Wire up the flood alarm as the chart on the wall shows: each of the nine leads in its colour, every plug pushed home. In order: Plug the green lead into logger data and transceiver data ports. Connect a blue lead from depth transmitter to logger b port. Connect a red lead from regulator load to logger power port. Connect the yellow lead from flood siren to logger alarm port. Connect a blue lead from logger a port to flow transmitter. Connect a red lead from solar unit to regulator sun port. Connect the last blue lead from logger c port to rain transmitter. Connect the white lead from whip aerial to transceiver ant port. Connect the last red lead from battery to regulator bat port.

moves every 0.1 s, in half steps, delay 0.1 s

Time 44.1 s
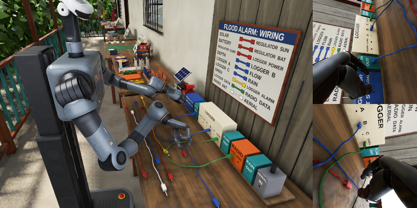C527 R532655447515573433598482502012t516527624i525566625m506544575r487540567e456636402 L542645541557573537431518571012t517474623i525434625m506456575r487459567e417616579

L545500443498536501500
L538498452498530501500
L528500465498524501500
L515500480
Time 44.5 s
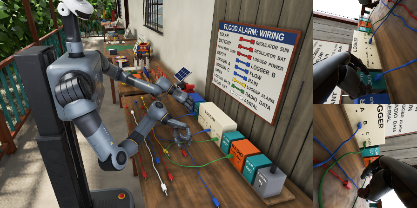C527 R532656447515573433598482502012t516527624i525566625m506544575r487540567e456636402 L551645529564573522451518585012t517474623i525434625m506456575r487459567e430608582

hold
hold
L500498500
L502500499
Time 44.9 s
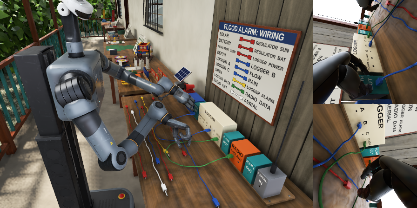C527 R532655447515573433598482502012t516527624i525566625m506544575r487540567e456636402 L552645527565573520454518587012t517474623i525434625m506456575r487459567e434606582

L504512500504502500500
L510524502509502500500
L510532502510500502500
L506534499
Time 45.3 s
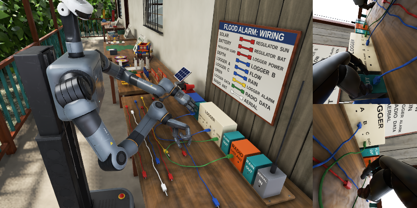C527 R532655447515573433598482502012t516527624i525566625m506544575r487540567e456636402 L554649527565573522454514588012t517474623i525434625m506456575r487459567e435607581

L503530501503500501500
L500522500
L500512500
hold
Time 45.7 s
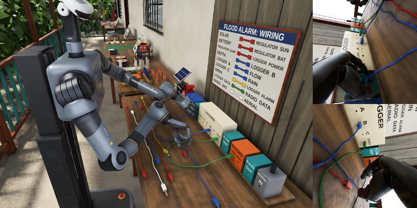C527 R532655447515573433598482502012t516527624i525566625m506544575r487540567e456636402 L554655527564573523454512588012t517474623i525434625m506456575r487459567e436609579

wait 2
Lt500496500i500504500
hold
Li500504500
Lt500497500i500504500
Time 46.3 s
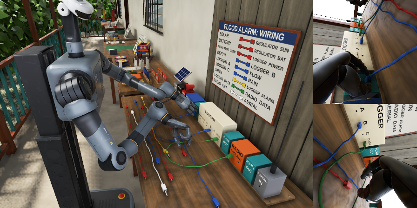C527 R532655447515573433598482502012t516527624i525566625m506544575r487540567e456636402 L555655527564573523454512588009t517471623i525436625m506456575r487459567e436610579

Lt500497500i500504500
Li500504500
Lt500499500i500499500
Lt500495499i499506498m500500499r500500499
L500500500t501488496i499513495m500500497r500500497
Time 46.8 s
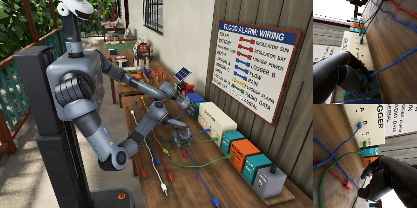C527 R532655447515573433598482502012t516527624i525566625m506544575r487540567e456636402 L555655527564573523454512588005t517469623i525439625m506456575r487459567e436610579

Lt502483495i499518493
Lt502484495m500500497r500500497
Li499517493m500500497r500500497
Lm500500497r500500497
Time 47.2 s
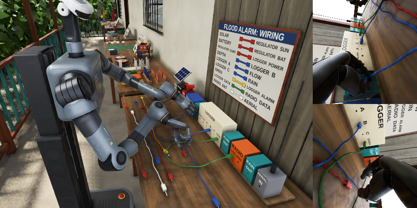C527 R532655447515573433598482502012t516527624i525566625m506544575r487540567e456636402 L555655527564573523454512588002t516466623i525441624m506456572r487459564e436610579

Lm500500497r500500497
Lt504484495m500500497r500500497
hold
Lm500500497r500499497
L502500499500498500500t504477491i498524489m500500497
L504500498500496500500t505475490i498526488
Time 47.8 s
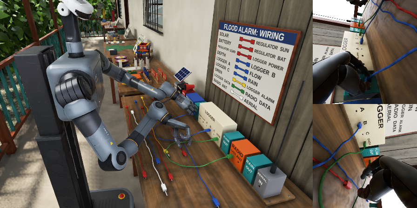C527 R532655447515573433598482502012t516527624i525566625m506544575r487540567e456636402 L554655527564573523454512588002t516466623i525441624m506456566r487459559e436610579

L508500499500496500500t505474489i498526487m500499498r500499499
L512502503
L516502506
L520502506
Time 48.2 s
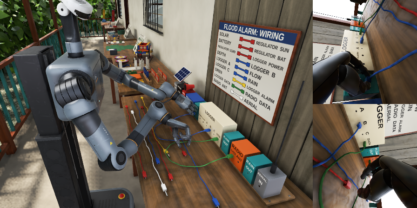C527 R532655447515573433598481502012t516527624i525566625m506544575r487540567e456636402 L555655527563573525452512587001t515466623i524442624m506455563r486458557e436611578

L520500506
hold
hold
hold
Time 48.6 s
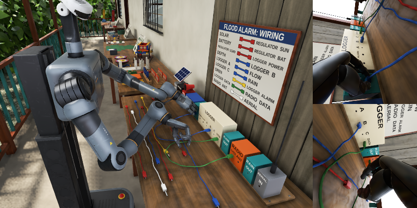C527 R532655447515573433598481502012t516527624i525566625m506544575r487540567e456636402 L556655527563574525452512587002t516466623i524442624m506455563r486457557e438611578

L506500504t503486496i499513495
L503500503t500501500i500501500
L501500502i500499500
L500498500t500501500i500499500
L497496499t500501500i500498500
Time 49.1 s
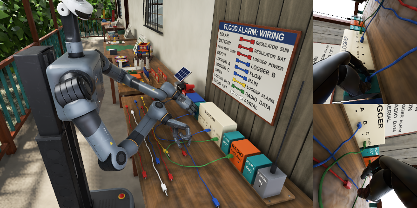C527 R532655447515573433598482502012t516527624i525566625m506544575r487540567e456636402 L556655527563573525452512587005t516469623i525440625m506455563r486457557e437611578

L495490498t500502500i500498500
L488476497t501505500i501495500m500501504r500501504
L479464498500498500500m500502507r500502506
L467458508500492500500m500502508r500502507
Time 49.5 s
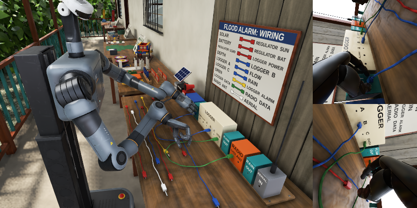C527 R532656447515573433598482502012t516527624i525566625m506544575r487540567e456636402 L555652527564573525452512587008t516471623i525438625m506455564r487458557e436610579

L454460525500486500500m500500506r500501505
L451478542499476498500i500499500m500499505r500500504
L453498556499466498500
L455508562499462498500
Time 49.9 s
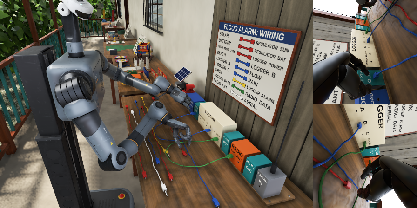C527 R532655447515573433598482502012t516527624i525566625m506544575r487540567e456636402 L546645532561573532443513581012t517474623i525434625m506456573r487460565e427610582

L456510563501462497500r500500501
L456510563502462499500
L456510563500462500500
L456510563499462498500e450520481
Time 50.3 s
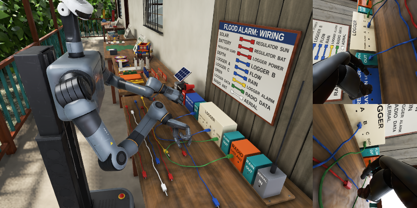C527 R532655447515573433598482502012t516527624i525566625m506544575r487540567e456636402 L535646546551572547423514562013t517474623i525434625m506456575r487460567e413616579

L457512565501460497500e453518479
L458512563501460497500
L458510563500462500500
L456510563500462500500
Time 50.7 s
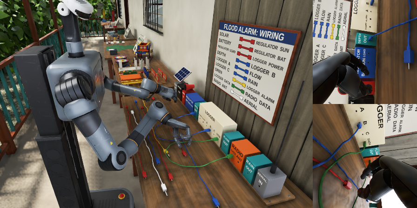C527 R532655447515573433598482502012t516527624i525566625m506544575r487540567e456636402 L525649561536572559409516537013t517474623i525434625m506456575r487460567e403620574

L455510566499462498500
L455510566501462497500
L457510565502462499500
L457512565500462500500
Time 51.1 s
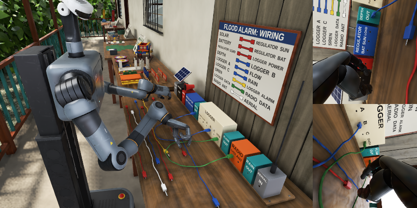C527 R532655447515573433598482502012t516527624i525566625m506544575r487540567e456636402 L514651575520572566402517511013t517474623i525434625m506456575r487460567e395623569

L457512565500462500500e485508485
L457510565500462500500e488506488
L458508567500462500500e490508487
L457510565499464498500e493510485
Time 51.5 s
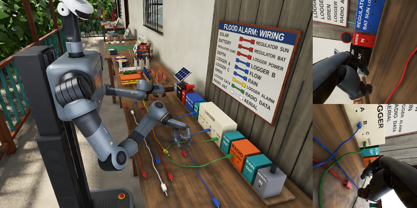C527 R532655447515573433598482502012t516527624i525566625m506544575r487540567e456636402 L503653589501573569403517483013t517474623i525434625m506456575r487460567e391624566

L458508563501464497500e494510487
L466506552502470499500
L476504539500478500500
L487502521500488500500
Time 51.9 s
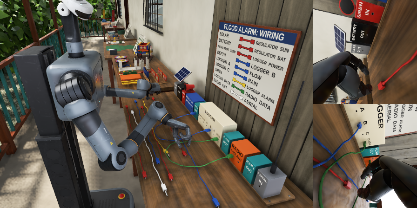C527 R532655447515573433598482502012t516527624i525566625m506544575r487540567e456636402 L493655602484573567411519459013t517474623i525434625m506456575r487460567e390626563

hold
hold
L499500498
R500502500 L500504500
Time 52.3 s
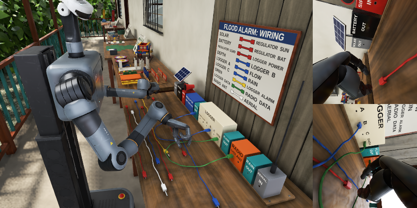C527 R532655447515573433598482502012t516527624i525566625m506544575r487540567e456636402 L491655605481573566413519454013t517474623i525434625m506456575r487460567e390627563

R497518499502500499500e499498494 L500518500
R496536500 L500532500501500502500
R492542497 L500540500
R489540496 L502542499
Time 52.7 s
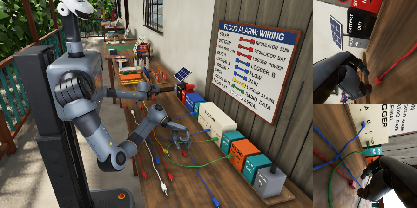C527 R532661447515573434598481502012t516527624i525566625m506544575r487540567e455636401 L491660605480572566413518454013t517474623i525434625m506456575r487460567e390627562

R495532498501500502500 L500534500
R500520500 L500526500
R500510500 L500514500
Rt502499500 L500506500498498501500t501500501
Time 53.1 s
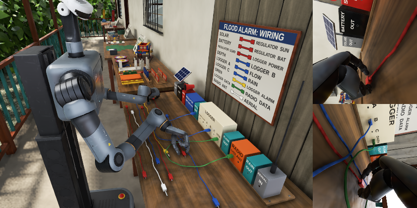C527 R530666446515574434598482502011t515527623i525566625m506544575r487540567e453637401 L491666605480572566413518454012t515473623i525434625m506456575r487460567e391628560

hold
Lt503501501
Rt502502500i500498500 Lt503499501i500503500
Rt502504500i500496500 Lt502496500i499505500
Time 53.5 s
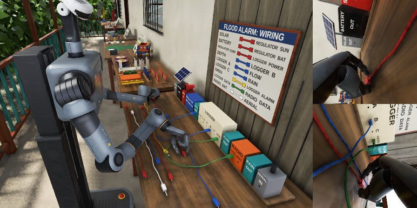C527 R530666446515574434598482502011t515527623i525566625m506544575r487540567e453637401 L491666605479573566413517453011t515473623i525434625m506456575r487460567e391629560

Ri500496500 Lt502495500
Rt502504500i500495500 Lt502495500i500505500
Rt502504500i500495500 Lt501495500i499506500
Ri499494500 Lt501496500i499506500
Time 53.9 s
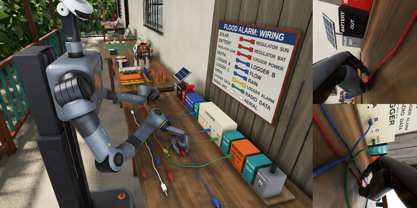C527 R530666446515574434598482502006t516531623i525563625m506544575r487540567e453637401 L492666605479573566413518453005t516468624i525438625m506456575r487460567e391629560

Rt501503500i500493499 Lt501499500i500503499
Rt501501500i500496499 Lt501494498i499507497m500500499r500500499
Rt501506498i499491496m500500499r500500498 Lt502490496i499512495m500500497r500500497
Rt501511497i499487495m500500497r500500497 L498506501t502487496i499515495
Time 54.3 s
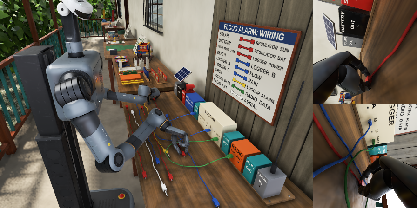C527 R531666446515574434598481502004t516532623i525561626m506544575r487540567e453637401 L492666605480573566413518453003t516467623i525439625m506456574r487460566e391629560

R500502500t502512496i499486495 L497504499t502489497m500500497r500500497
R499490503m500500497r500500497 L498492496i499515495m500500497r500500497
R498476505m500500497r500500497 L499478494m500500497r500500497
R498466510t502509497i499489496m500500497r500500497 L503464492t502490497i499512495m500500497r500500497
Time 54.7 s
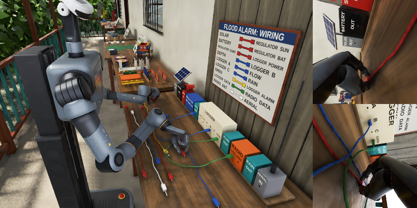C527 R531665447515574434598482502002t515533623i525559625m506544571r487540563e453637401 L492665604479573565413518453002t515466623i525441625m506456570r487459562e391629560

R498466510t502506499i499493498m500500497r500500497 L503466492t502494498i499507497m500500497r500500497e502494510
R498478505t502504499i499495498m500500497r500500497 L502478495t503495499i500506498m500500497
Rm500500497r500501498 Lm500500497r500499498
Rt502505499 Lm500500499
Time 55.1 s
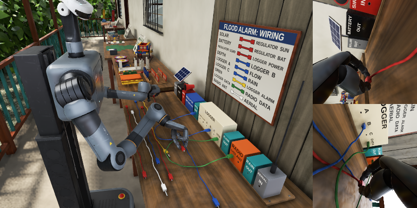C527 R530659448515574434598482502003t516532623i525559625m506544567r487540559e455637402 L492659603479573565413518453003t516467623i525441625m506456566r487459559e391628562

Rr500502499 Lr500499500
R503500501500498500500t502507498i499493498 L502500499500502500500t501493498i499507498
R517500508500488500500t502508498m500501499 L519500498500512500500t501492498i499508497m500500499r500499499
R531500515500476500500i499492498r500500499 L538500496500522500500
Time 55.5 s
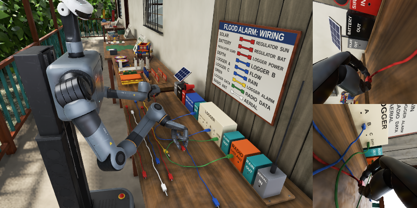C527 R531659449516574435598482504003t516533623i525559625m506544566r487542558e455637402 L493659603480573566413517454003t516467623i525441625m506456566r487458558e391628562

R542500521500468500500m500501498 L552500490500530500500t502492498m500499498
R546500525500464500500t502509498i499491497r500500499 L559500480500536500500t502491497i499509497
R543498531502464499500t502510497i499489496e524484476 L558498468499538498500t503489497i499511496
R533498535502464499500t503512496i499488495 L549496458499536498500t503487496i499512495
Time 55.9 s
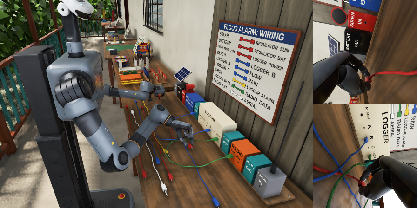C527 R540659454531574440595483527003t516533623i525559625m506545564r487542557e458635399 L505659600496573569404517476003t515467623i525441625m506455564r486458557e394626565

R522496545502462499500t503514496i499486495 L536494449499538498500t503486496i499514495
R511494550502462499500t504516495i499485494 L526492440499538498500t503488497i499512496r500499499
R499492551500462500500t503517495i498482493 L514492434500538500500t504486496i499514495e487476521
R491492552500462500500 L509494432498538501500t504488496i499512495
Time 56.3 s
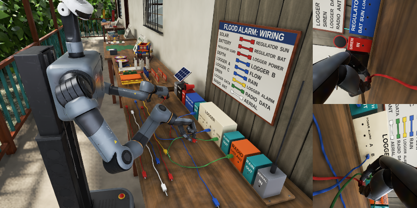C527 R545658464546574451584482552002t515534623i525559625m506545564r486542557e462632396 L514658589515573567402518503002t515466623i525441625m506455564r486457557e395623569

R486490552502464499500t503514496i499484494 L510492434498538501500t504486496i499514495
R483492551503464501500t503509498i499489496r500501499 L514490434499538498500t504484495i499516494
R488490551500464500500t503508498i499491497 L520490436499538498500t504482494i498517493
R495488553500464500500t504509498i499490497 L523490439498536501500
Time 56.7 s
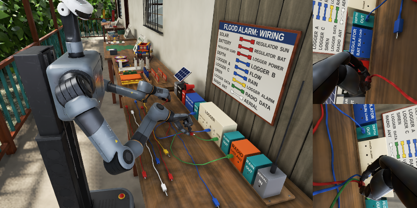C527 R542656476558574465566482573002t514533623i524558625m506545564r486543556e464630393 L518656574534573560407518531002t515466623i525441625m506455564r486457556e393618573

R502486554503464501500t504509498i499491497e530478493 L530486440498538501500t505483494
R510486552503464501500i499490497 L536486442500538500500
R517486552500462500500t504512497i499488495 L543486444500538500500
R523484551500462500500t504514496i499486494 L546484446498538501500
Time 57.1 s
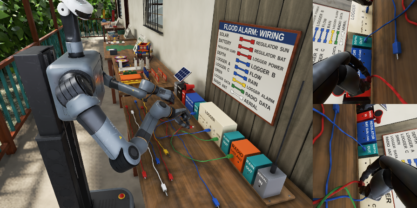C527 R543654488565574482544482588003t514532623i524558625m506545564r486543556e470626392 L526653561549573548419517556001t514466623i525441625m506455564r486457556e399612580

R528484549501464502500t504515496i499485494 L550482451498538501500
R529484546501464502500t504517494i499484493 L552482455498538501500
R529482546503464501500t505519494i499482493 L553482457498538501500
R529484546503464501500t505519494i499482492 L549482458498536501500
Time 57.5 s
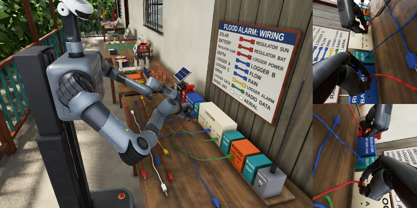C527 R549650500567574500519482597002t514533623i524558625m506545564r486543556e479619394 L538649549560573532438517576001t515466623i525441625m506455564r486457556e413603587

R525486537500470500500 L540486467499528498500
R520488526500478500500 L530490478499520498500
R511494515500488500500t505516495i499485493 L514494487498512501500t506486496i499515494
Rt505514496i499487495 L505494496t506484495i499517493
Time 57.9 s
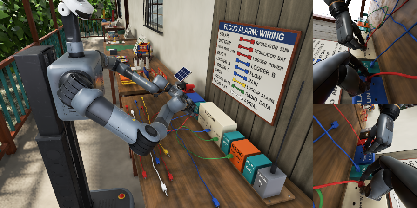C527 R554647508566574514499482598002t513533623i524557625m506545564r486543556e488608397 L546646542566573519454518587002t515466623i525441625m506455564r486457556e427592590

R498500501501498502500t505508498i499492497 Lt505489497i499512496
R499498498 Lt504493498i499508497
hold
Rt503509498
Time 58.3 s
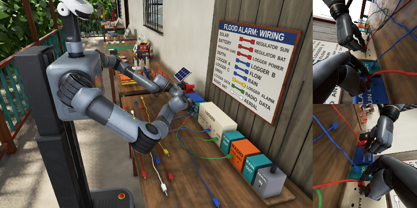C527 R554647508565575515498482598003t515532623i525558625m506545564r486543556e489607396 L546646542566573519455518587003t516467623i525441625m506455564r486457556e427591590

L500500500
hold
hold
hold
hold
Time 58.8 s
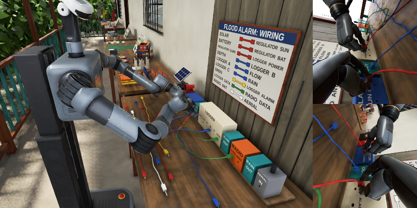C527 R554647508565575515499482598003t515532624i524558625m506545564r486543556e489607396 L546646542566573519455518587003t517467623i525441625m506455564r486457556e427591590

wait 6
Lt501492498
hold
hold
hold
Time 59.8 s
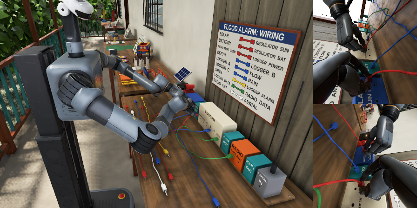C527 R554647508565575515499482598003t515532624i524558625m506545564r486543556e489607396 L546646542566573519455518587003t516467623i525441625m506455564r486457556e427591590

hold
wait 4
Rt501510497
hold
hold
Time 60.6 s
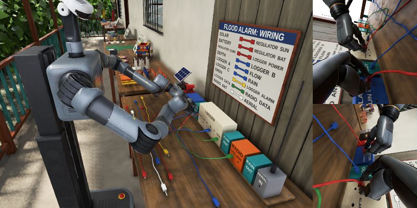C527 R554647508565575515499482598003t515532624i524558625m506545564r486543556e489607396 L546646542566573519455518587003t516467623i525441625m506455564r486457556e427591590

hold
hold
hold
hold
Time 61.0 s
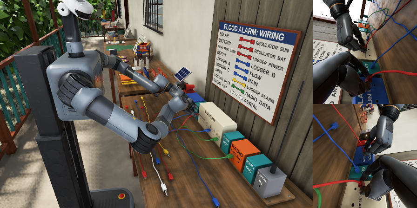C527 R554647508565575515499482598002t513533623i524558625m506545564r486543556e489607396 L546646542566573519455518587003t516467623i525441625m506455564r486457556e427591590

Rt504509498
hold
hold
hold
hold
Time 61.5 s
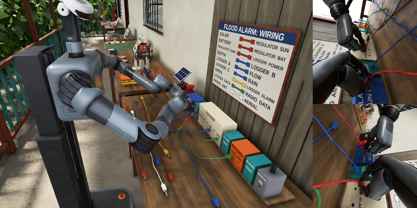C527 R554647508565575515499482598003t514533623i524558625m506545564r486543556e489607396 L546646542566573519455518587003t516467623i525441625m506455564r486457556e427591590

R500502500500502500500 L500502500
R501514502500506500500 L500514500
R499528503501508502500 L502526499501502502500
R500534504499510503500 L503532503
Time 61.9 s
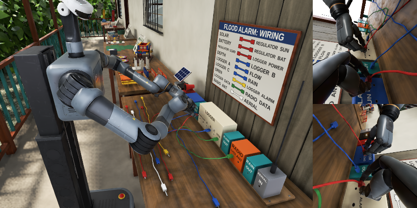C527 R554649508565575514500482598003t514532623i524558625m506545564r486543556e488609397 L546647542566573519455518587003t516467623i525441625m506455564r486457556e427592590

R503534503499512503500 L505532502499502503500
R509522505500508500500 L510524502
R512512503 L514508502500502500500
R514504502 L512502503
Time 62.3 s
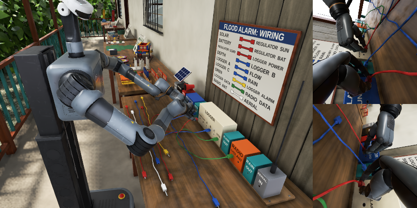C527 R555655509565576509508482598003t514532623i524558625m506545564r486543556e485614401 L548654542565574518456518588003t516467623i525441625m506455564r486457556e429594589

R512500503 L512500501
R512500501500502500500 L511502504500498500500
R511502500t503510497 L511502504
Rt502513496i499489496 Lt501490497
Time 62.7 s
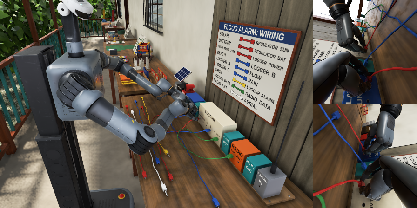C527 R557656509565576509508482598003t515532623i524558625m506545564r486543556e485614403 L550654543565574518456518588003t516467623i525441625m506455564r486457556e432594588

R508504499t503514496i499488496 Lt501488497i499510497
R508504499t503516495i499486494 Lt502486496i499512496
Rt504518495i499484494 Lt503485495i499513495
Rt504522492i498480491r500500501 L505502502t503481493i498518492
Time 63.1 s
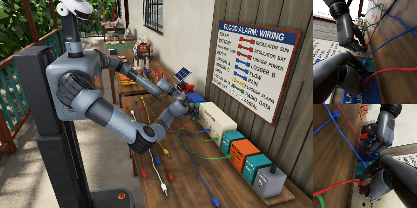C527 R558656509565576508508482598002t514533623i524558625m506545564r486543556e485614404 L550654543565574518456518588002t516467623i525441625m506455564r486457556e432594588

R511500500t506528489i498475488 L508504503500496500500t504474489i498525487
R513500499500502500500t506529488i498474487 L512504501500494500500t505473489i498526487
R517502499 L515504504t506473489
R522506499500502500500 L520506504500498500500
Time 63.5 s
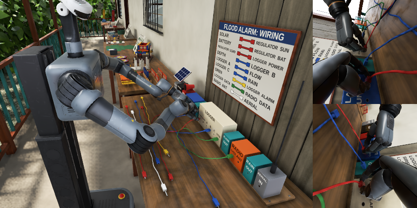C527 R558656509565576508509482598001t512534623i524557625m506545564r486543557e486614404 L551655543564574519454518587001t514466623i524442624m506455564r486457556e432596588

R524506500 L522506505
R527506501500502500500 L523506507
L523506507
hold
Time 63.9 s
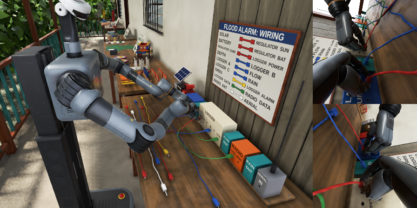C527 R559655509565576508510482598000t511534623i524556624m506545564r486543557e486613405 L552654543564574520453518586001t514466623i524442624m506455564r486457556e433596587

hold
Rt510528488
Rt507522492i498481491 Lt506479493i499519492
R512504497t502508498i499493498 L511502504t502493498i500507498
